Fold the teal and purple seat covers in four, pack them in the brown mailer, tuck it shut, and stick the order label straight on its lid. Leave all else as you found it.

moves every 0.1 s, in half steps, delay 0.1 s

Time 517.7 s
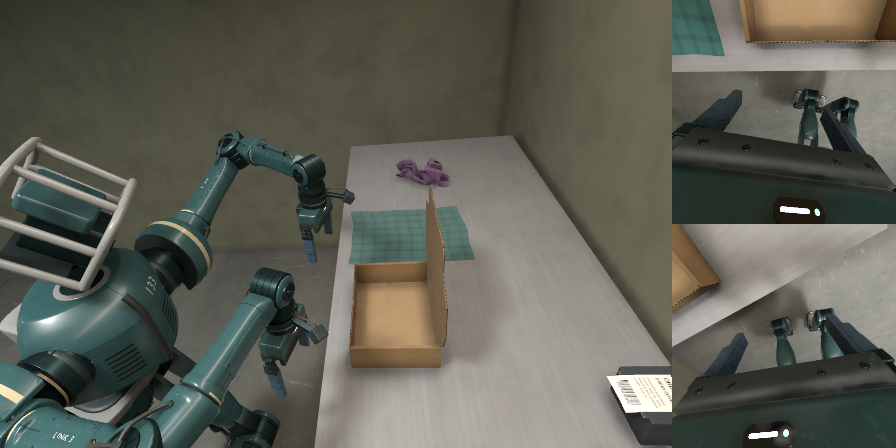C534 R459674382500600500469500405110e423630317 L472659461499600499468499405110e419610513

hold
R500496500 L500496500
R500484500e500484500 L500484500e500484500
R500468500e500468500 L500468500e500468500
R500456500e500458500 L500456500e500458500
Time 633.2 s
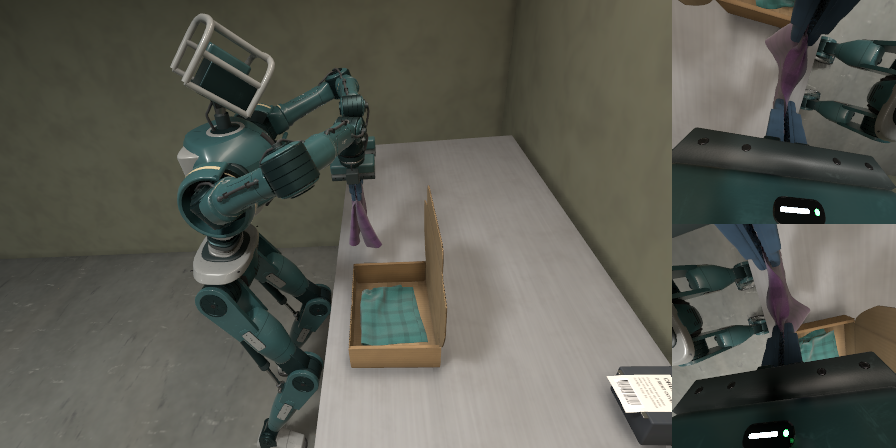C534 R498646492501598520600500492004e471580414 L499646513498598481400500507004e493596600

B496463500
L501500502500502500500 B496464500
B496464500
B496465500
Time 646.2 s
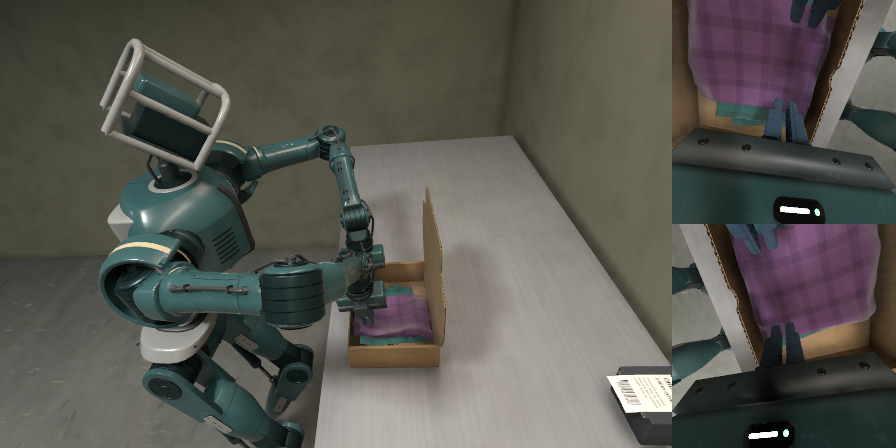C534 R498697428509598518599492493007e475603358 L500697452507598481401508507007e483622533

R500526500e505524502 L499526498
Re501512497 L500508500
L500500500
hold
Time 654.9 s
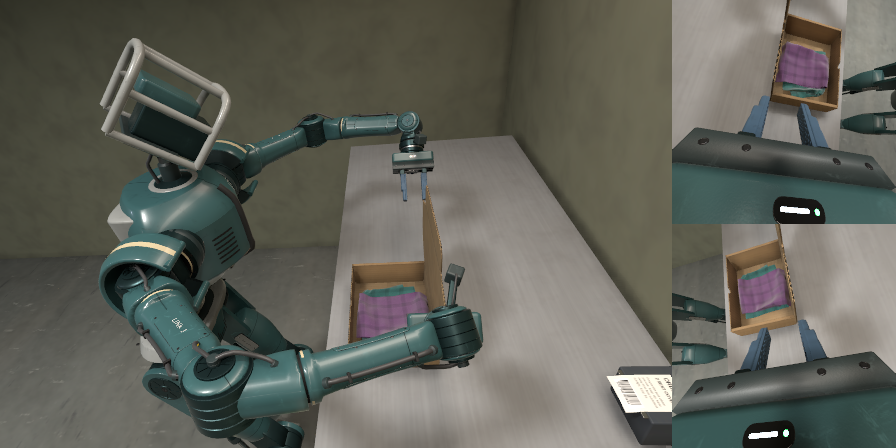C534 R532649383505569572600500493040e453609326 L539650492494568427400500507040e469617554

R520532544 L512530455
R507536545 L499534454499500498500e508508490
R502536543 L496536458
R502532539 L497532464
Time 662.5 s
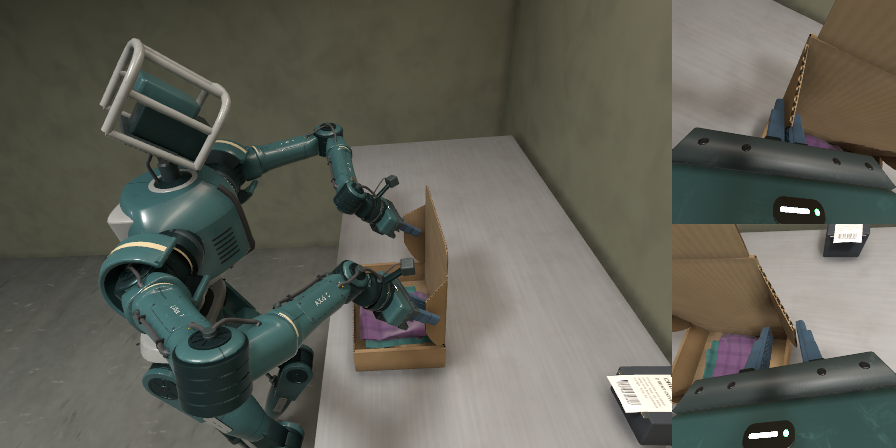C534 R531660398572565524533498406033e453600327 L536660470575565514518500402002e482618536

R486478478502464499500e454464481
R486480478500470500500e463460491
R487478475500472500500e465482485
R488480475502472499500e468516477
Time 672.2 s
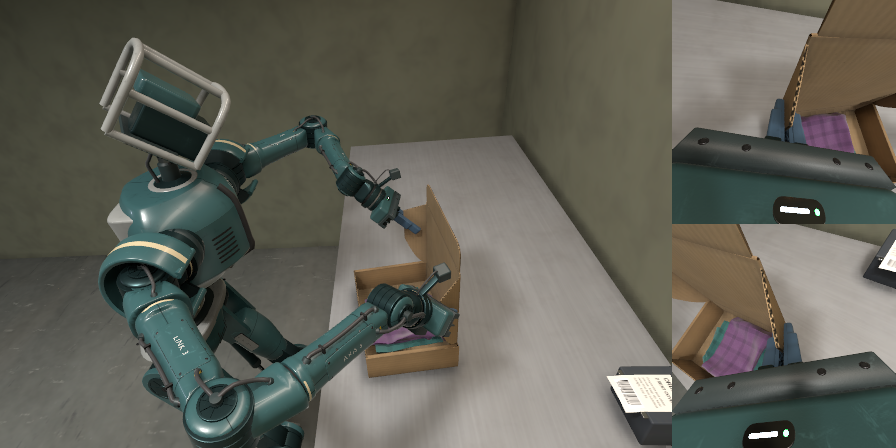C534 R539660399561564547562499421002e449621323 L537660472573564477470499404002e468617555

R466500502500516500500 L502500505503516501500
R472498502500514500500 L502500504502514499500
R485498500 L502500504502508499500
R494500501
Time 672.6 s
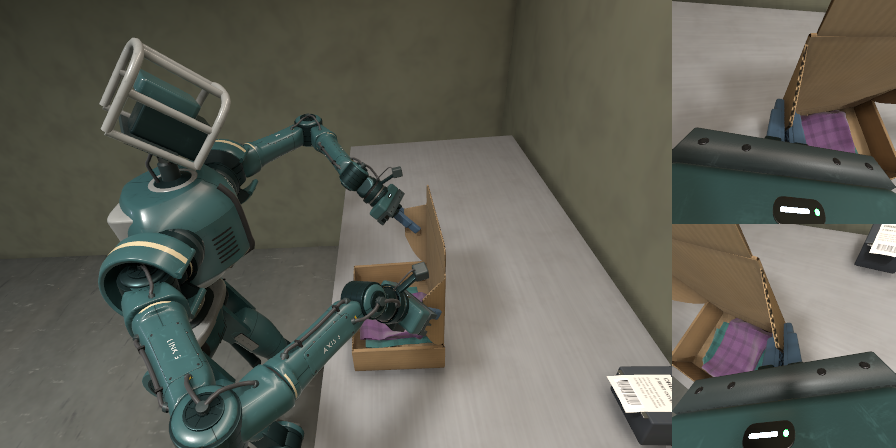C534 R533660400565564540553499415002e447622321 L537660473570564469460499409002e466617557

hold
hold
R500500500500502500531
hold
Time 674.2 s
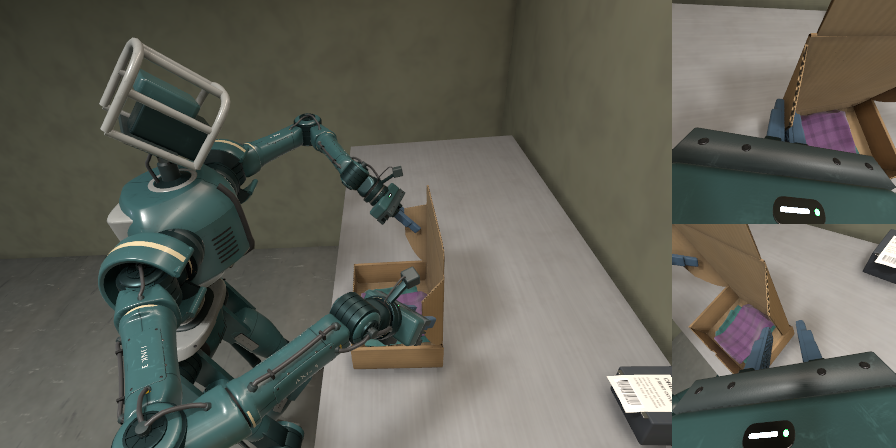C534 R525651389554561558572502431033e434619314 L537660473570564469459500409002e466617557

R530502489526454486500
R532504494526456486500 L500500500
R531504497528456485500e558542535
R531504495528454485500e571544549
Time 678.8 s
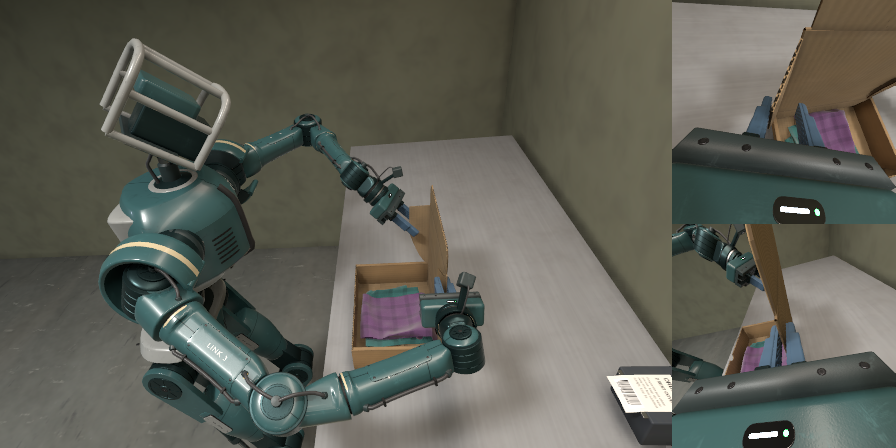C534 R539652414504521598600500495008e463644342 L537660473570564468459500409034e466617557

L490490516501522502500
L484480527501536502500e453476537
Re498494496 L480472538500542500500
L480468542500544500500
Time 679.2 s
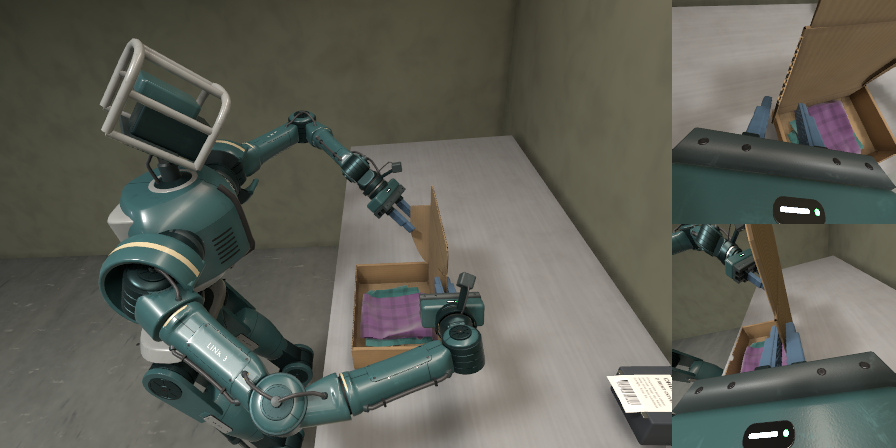C534 R539652414505521598600500495008e463644342 L535658476564565458445500416034e460614562

L482468543499542498500
R500500500500500500500 L489468543497540499500
L504480529492544497500e489532509
L522498510485550496500e520546491
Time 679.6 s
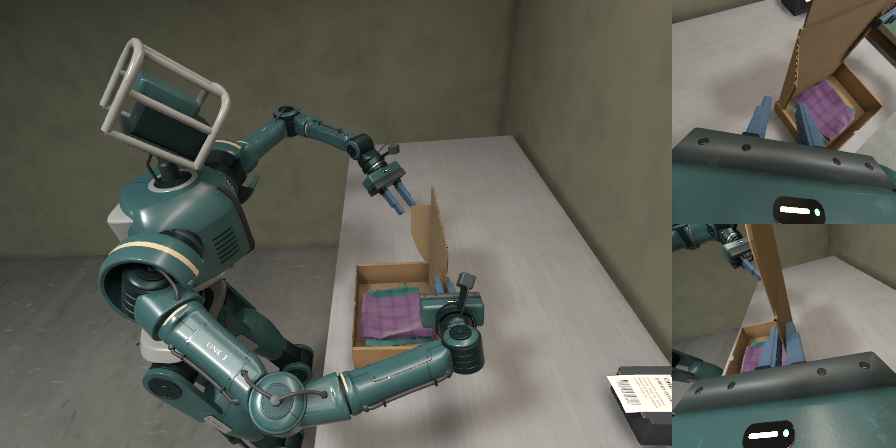C534 R539651414505521598600500495008e463643342 L532651486549563440422500437034e449613569

Re498504501 L531510501483552497500e545544473
L537506499480556494500
L535506499480556494500
L534506502481550493500
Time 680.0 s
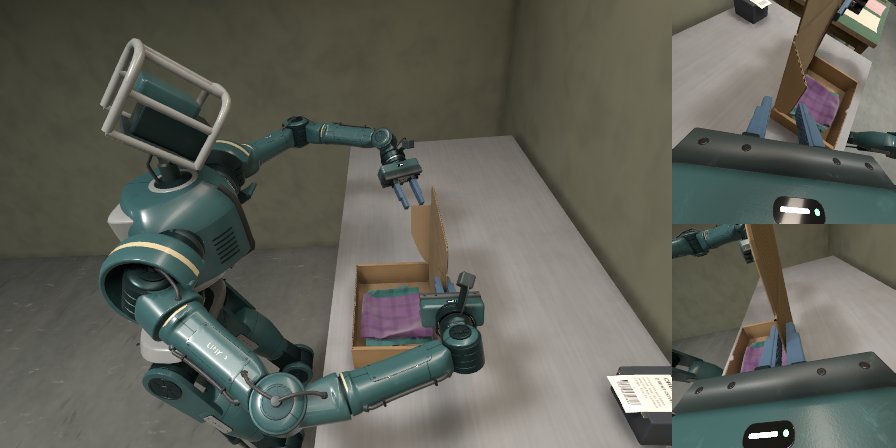C534 R539651414505521598600500495008e463643342 L538650487523552418404497472034e457622564

L530504493484544494500
L515504465489528496500
L501502440495512498500
L489500437499504498500
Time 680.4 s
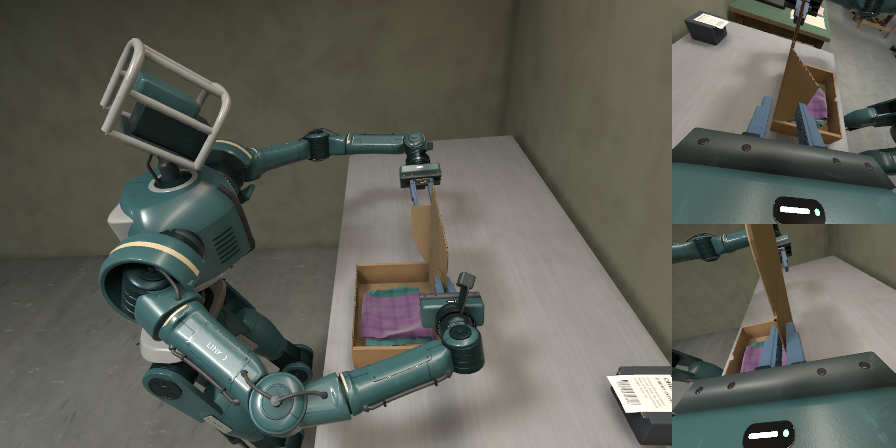C534 R539652414505521598600500495008e463643342 L544651484497541409400500503034e472628550

L481500443
L481500445500500500500
L486500445
L490500445
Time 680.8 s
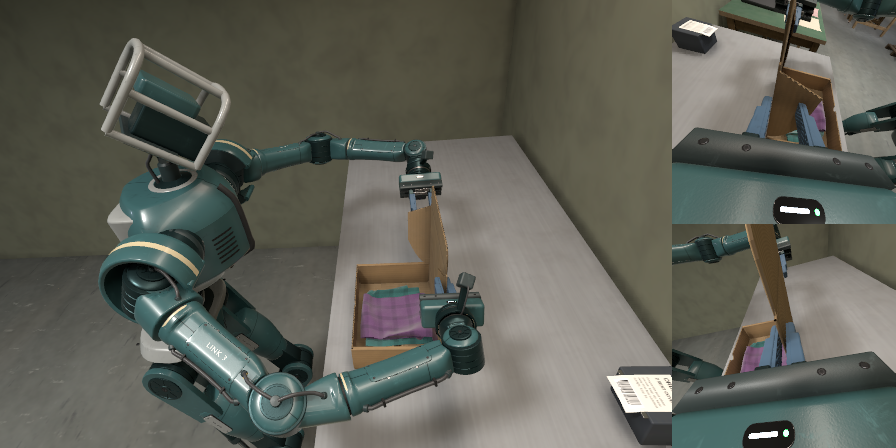C534 R539651414505521598600500495008e463643342 L541651472495541409400500505034e473630548

L490498443
L487498451
L486498460
hold
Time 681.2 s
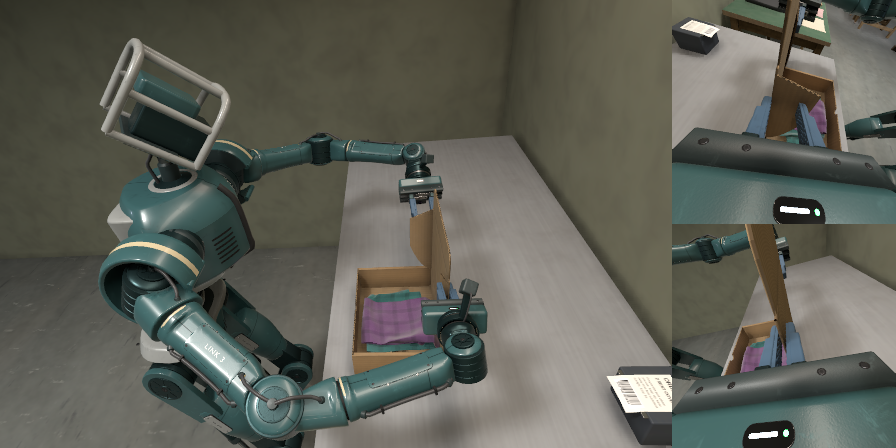C534 R539651409505521598600500494008e462643341 L541651467498542409400500502035e473630547

hold
L488498479
L489498494
L491500509
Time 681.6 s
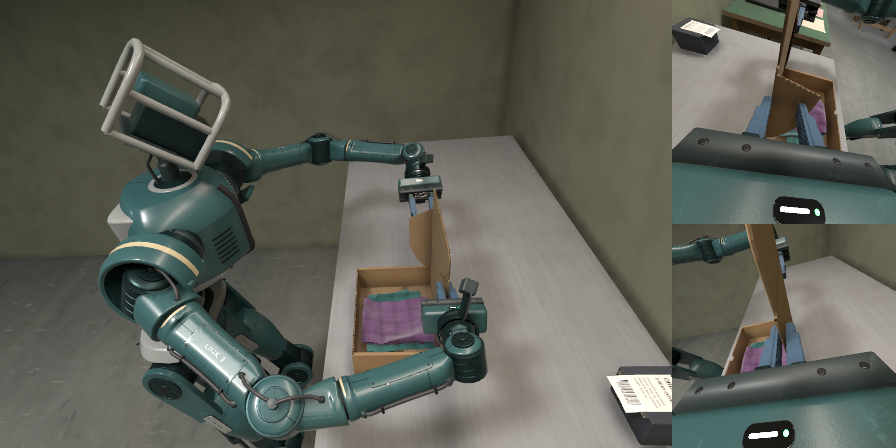C534 R539651410505521598600500495008e462643341 L540651468498542409400500502035e473630548

L495500518
L497500523
L499500522
L500500515
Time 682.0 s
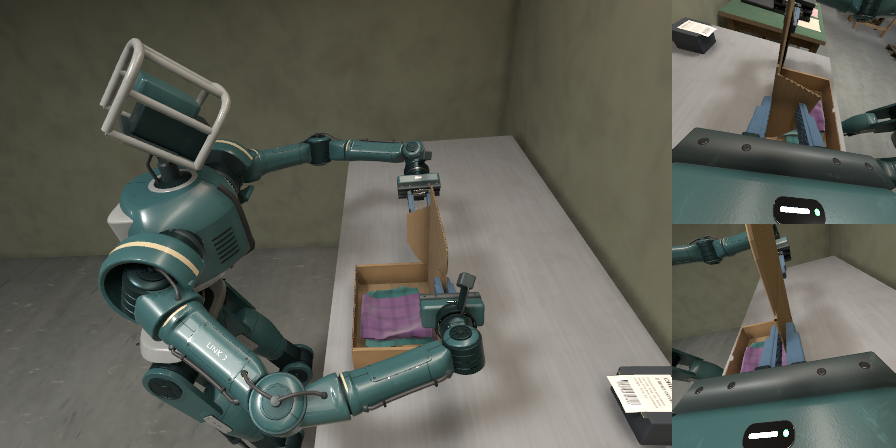C534 R539651414504521598600500496008e463643342 L540651473495541409400500505034e472631549

L501500506
hold
hold
hold
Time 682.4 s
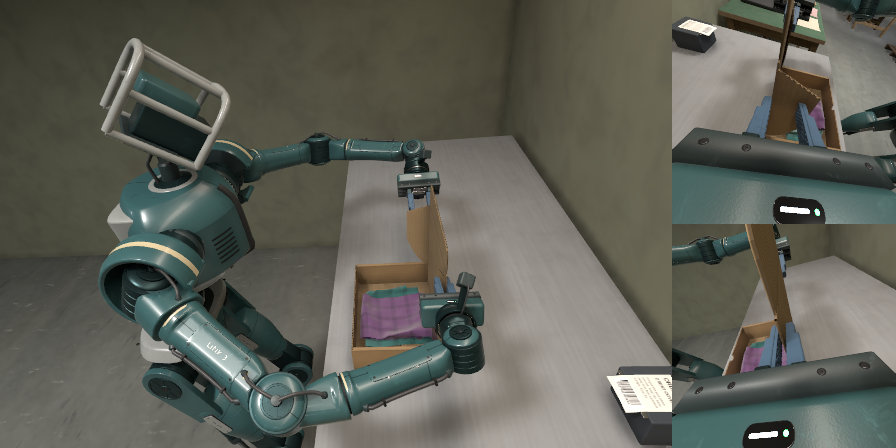C534 R539651414504521598600500496008e463643342 L540651474495540409400500505034e472631549

L512502497500502500500
L521502493
L518502481500502500500
L507500468e516494482
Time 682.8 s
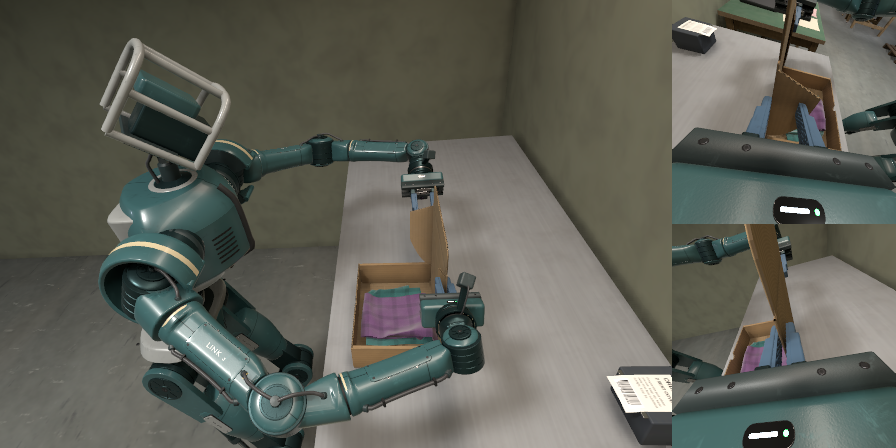C534 R539652414505521598600500494008e463643342 L542651473494540409400500507035e474631546

L498500461
L492500458
L488500459
L487500462
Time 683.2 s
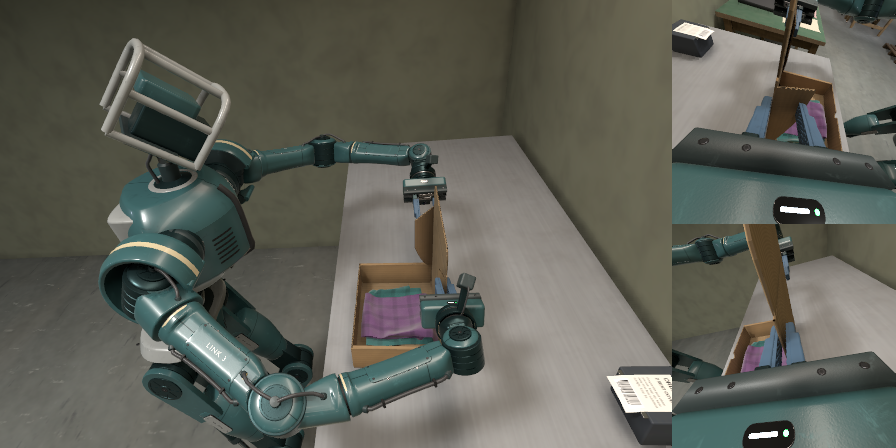C534 R539652413505521598600500495008e463643342 L542652465494541409400500507035e476630544

L491500476
hold
L498500496
L499500498500500500497
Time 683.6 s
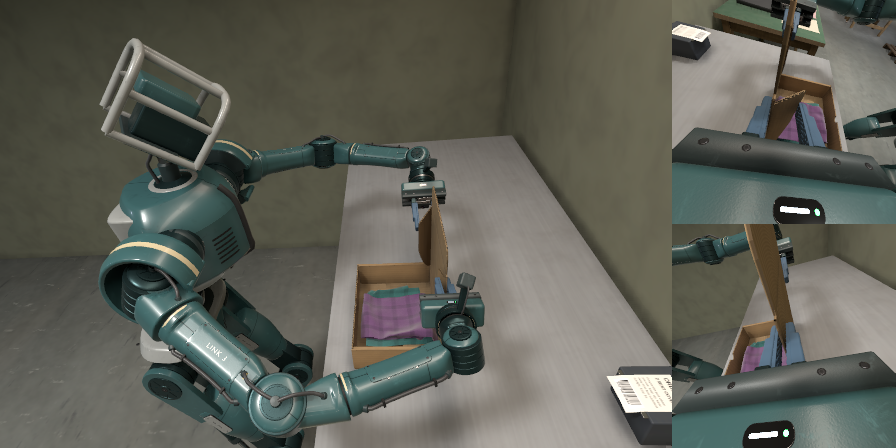C534 R539652414505521598600500495008e463643342 L540651462494541409400500507035e476631543

L499500498
R497500503 L497500499499500498500
R486500504500502491500 L487502500500500489500
R471502504499504478500 L473504499499500478500
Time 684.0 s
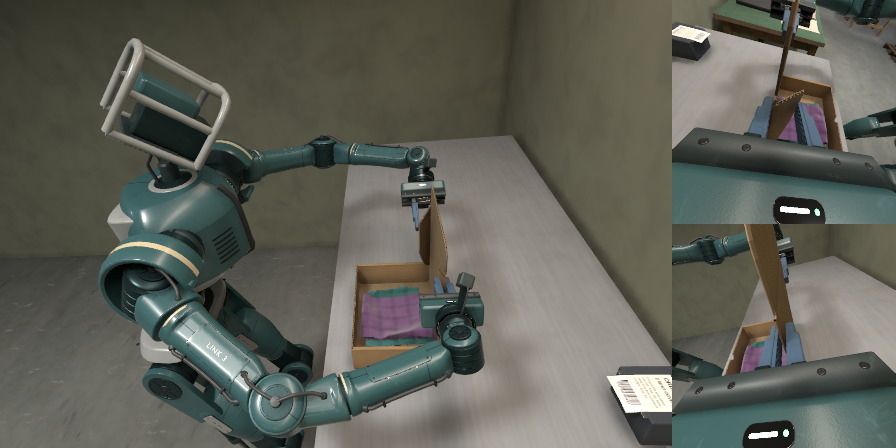C534 R538652414505521598600499495008e463643342 L540651462494540409400502507032e476631543

R458504504499504468500 L459508501498502470500
R450508505498504461500e447518456 L451510503497502464503e453508552
R448512506499502459500 L447516504496500458500e447510553
R447518504498502457500 L445520505495500456500e444512550
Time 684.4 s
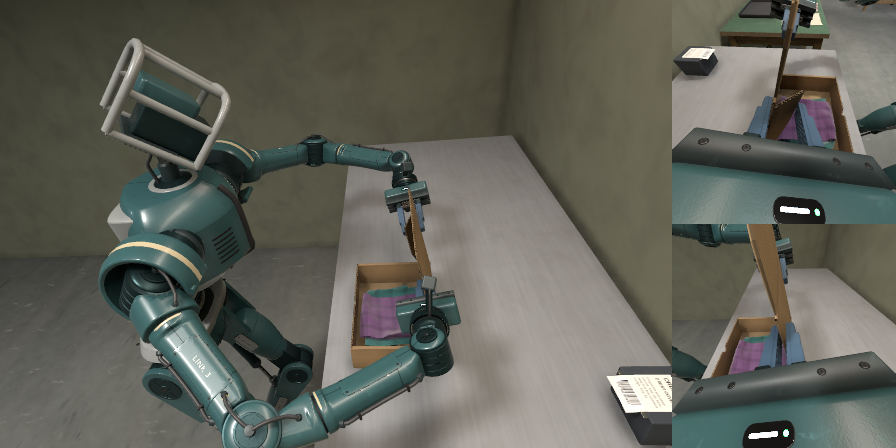C534 R527653415513520597595470493008e451648332 L529654462505539408405530507035e465634555

R448524506498500457500 L450526505495500456497
R452528504498500457500 L452530504495502456500
R455532503498500457500 L453532504496502458500
R455536503497502455500 L455536503496500458500
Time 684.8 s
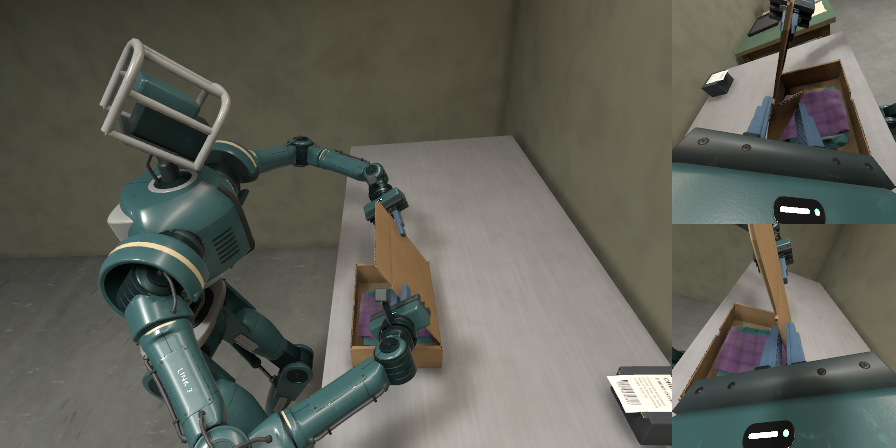C534 R517658416518518597583444495008e442652328 L520660463515534407418556507033e456637562

R460540503498502457500 L460540503496500458500
R464544503498502457500e453530497 L463544501496500458500
R470544502497502460500 L470544501496500458500
R475542503497502464500 L474542501496502462500
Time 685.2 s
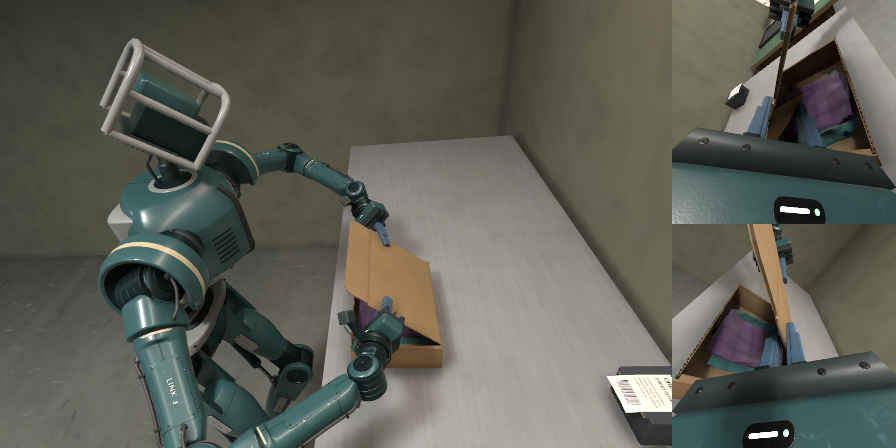C534 R508667416524512596560420496008e431659326 L511669464526525407440580505033e445643566

R481536502498502470500 L480536500498502470500e459552492
R487526501500502480500 L487524500497500479500e466546489
R494514501500500489500 L493512499500500489500e479528492
L497504499e494510496
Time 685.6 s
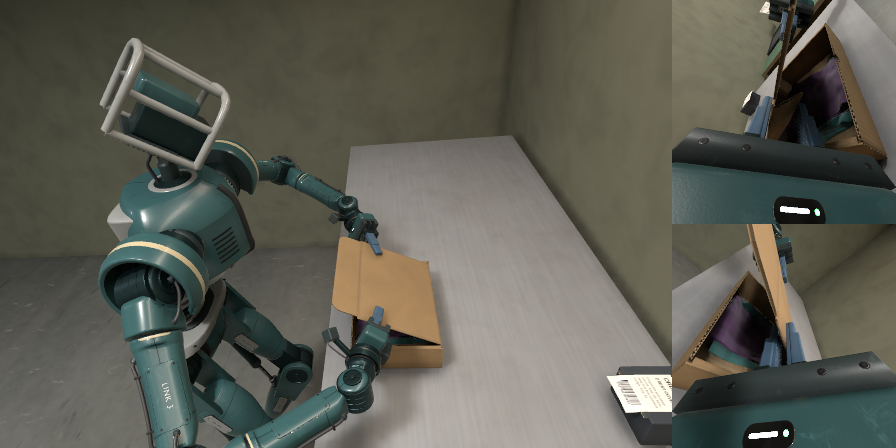C534 R504674417526509596542409497008e424665328 L507676464530518406458591504033e436654565

Le500502500
hold
L501500502
L501498522498500501500
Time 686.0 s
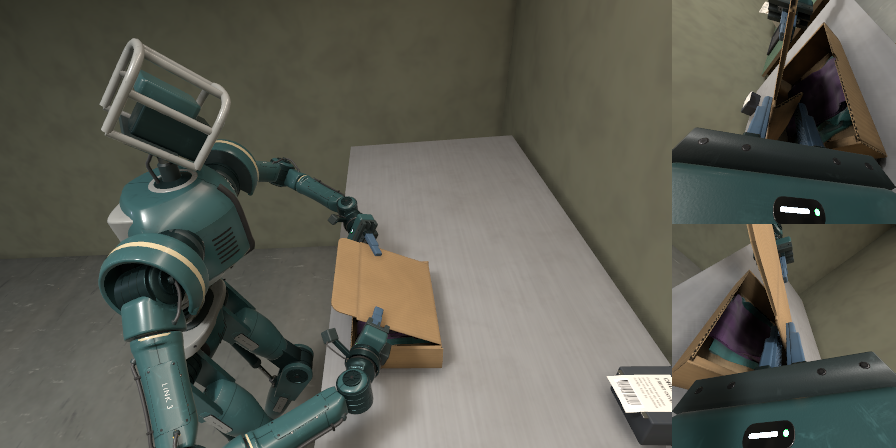C534 R504674417526509596542409497008e424665328 L507676464530518406458591504033e435654565

L502498543e475500507
L505500559e464504508
L505498568499500503500e463506506
L504484566e467500509
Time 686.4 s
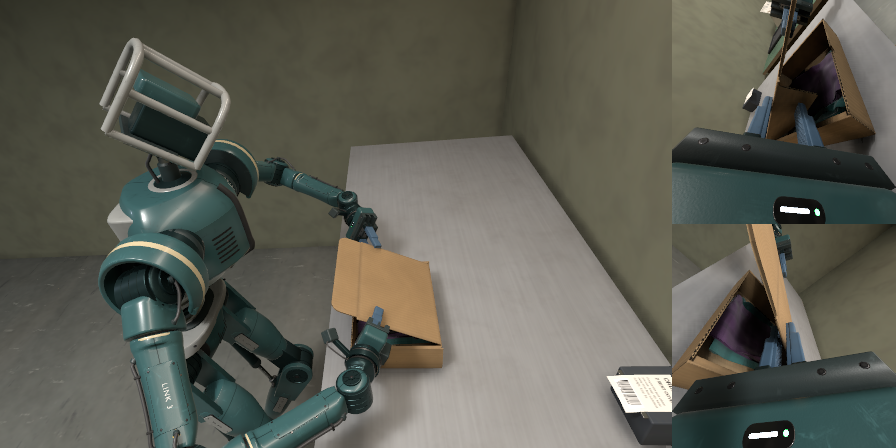C534 R504674417526509596542409497008e424665328 L508675474530518406457590503032e431654566

L505466559e473496508
L504436538e482492508
L502414514e494490505
L501410502e504480509
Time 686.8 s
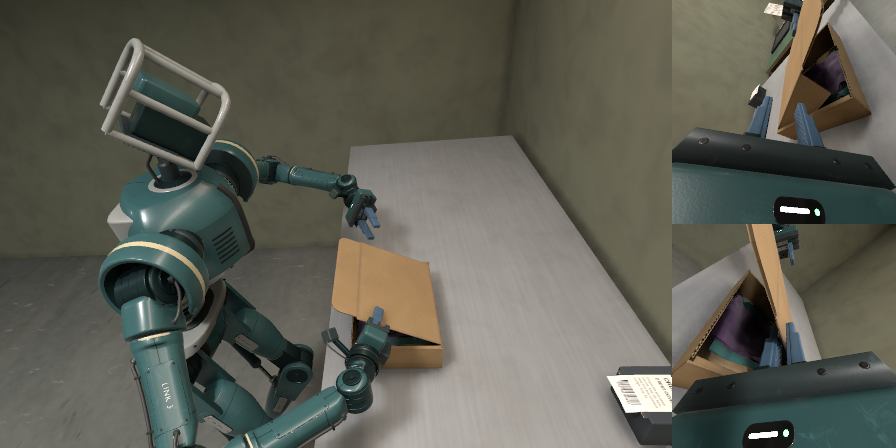C534 R504674417526510596542409498008e424665328 L508665485529517406457590503032e424653568

L502422499e508474512
L502454499498500501500e506480508
L500484500
hold
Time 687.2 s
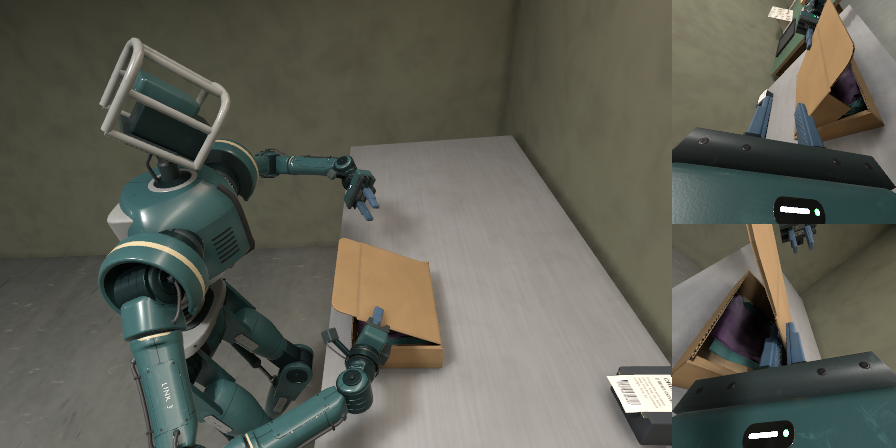C534 R504674417526509596542409498008e424665328 L508651485529517406456590503032e426648570

hold
L502502462506494504468
L500504423511488506500
L499502410514488507500
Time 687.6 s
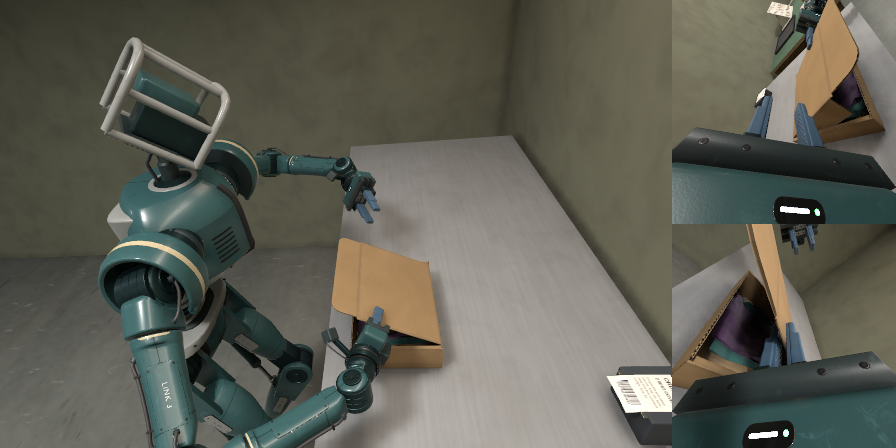C534 R504674417526510596542409498008e424665328 L509652479531521407454589504028e427648570

L499502415512488508500
L499500417512488508500
L496500418512488508500e569500473
L496500418514486507500
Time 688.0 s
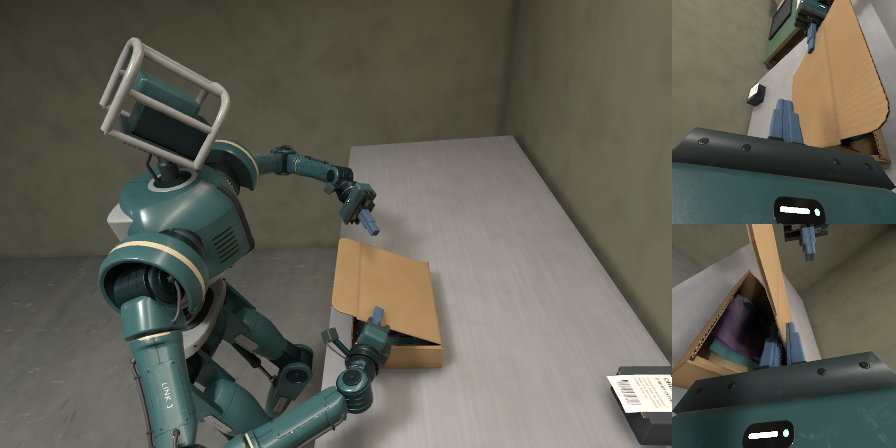C534 R504674417526510596542409498008e424665328 L508653461538532413449585509000e439646567

L492502414520482511500
L484504411527474516500
L476502419531466521500
L470500439534462522500
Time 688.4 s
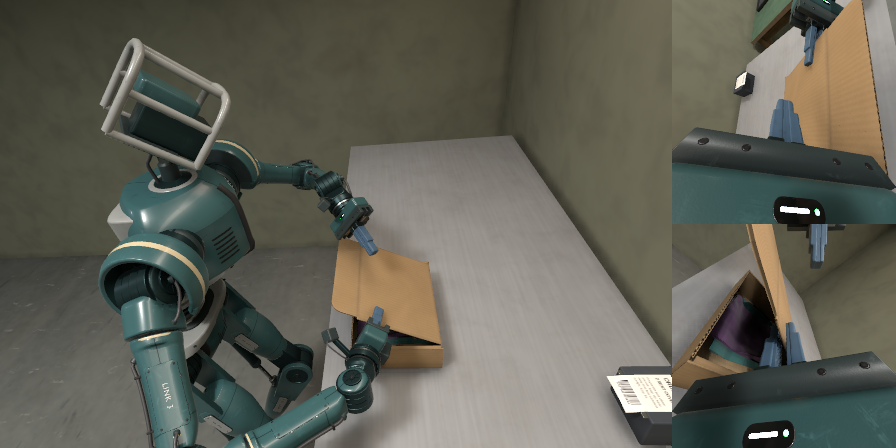C534 R504674417526510596542409498008e424665328 L505654442546550427438578514000e458653552

L464502450537462523500
L460504456539464524500e589458358
L459504459539464524500e578432361
L458504460539464524500e562410366
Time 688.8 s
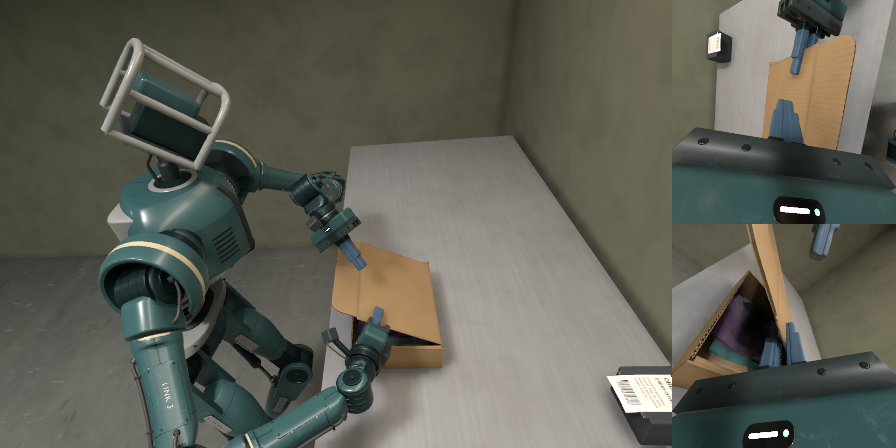C534 R504674417526510596542409498008e424665328 L497654431551575458422561515000e479651522

L456504461537466523500e542408380
L457506463534468522500e522416389
L462520474525476515500e508436422
L467538486514488507500e504458465
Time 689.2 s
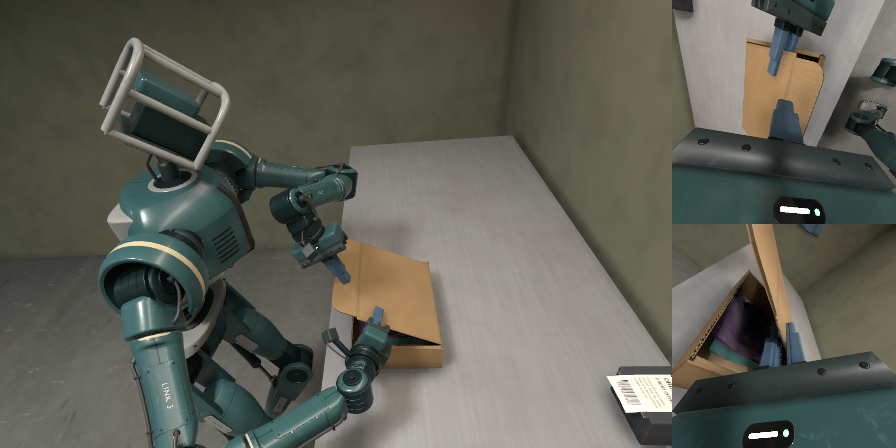C534 R504674417526509596542409498008e424665328 L488656422544589492411545508000e489632495

L475550498503496503500e504474498
L481554502e503476507
L494556501e504472509
L506560499e502492510
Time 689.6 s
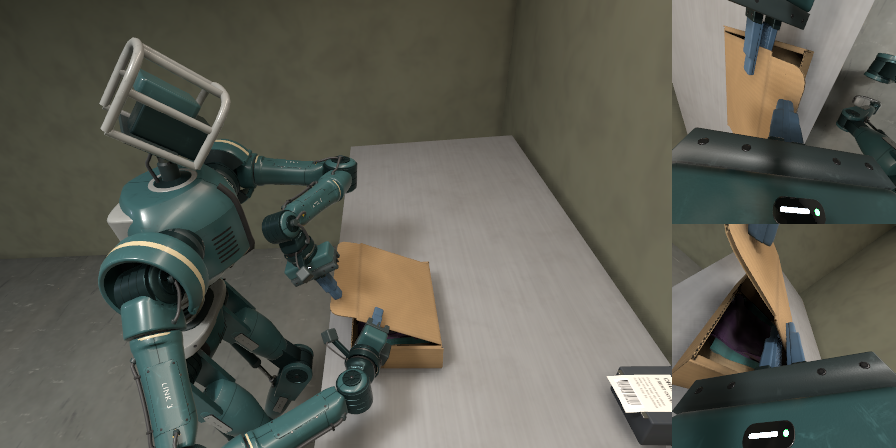C534 R504675417526510596541409498008e424665328 L483668422543590497410543506000e490623491

L522556499
L535550499
L546540499
L550528499
